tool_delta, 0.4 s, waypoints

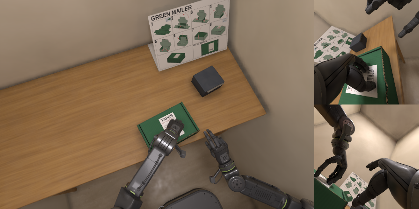R 206 841 149, -45 35 82, -17 -94 30, 81, tips 12 -10 103, 20 89 104, 6 90 105, -8 34 55, -18 33 50. L 85 897 187, 0 100 1, -52 1 -86, 36, tips 13 -15 105, 18 -63 105, 3 -64 105, -10 -64 102, -23 -66 92. Base. Camera 1788, 0 94 34, 100 0 0

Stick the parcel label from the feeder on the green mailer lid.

R500500501t500500500i500500500m500500500r500500500l500500499 L491508467500500500515t499510499i500491500m501489500r500491500l500491500 B500500500
